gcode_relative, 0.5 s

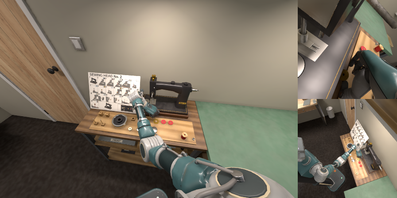R 568 -216 22, 1 0 -100, -49 -87 -1, 26, tips 16 18 107, 16 76 107, 6 44 74, -10 40 66, -21 39 59. Base. Head -21 44. Camera 132 -32 653, 67 -25 -69, -35 -94 0

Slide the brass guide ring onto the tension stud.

G91 G1 X0.1 Y-1.2 Z-13.9 A0.0 B0.0 C0.0 S21.8
M100 (thumb) 0.1 3.2 -0.5
M100 (index) 0.0 -1.8 -0.4
M100 (middle) 0.0 0.0 -1.5
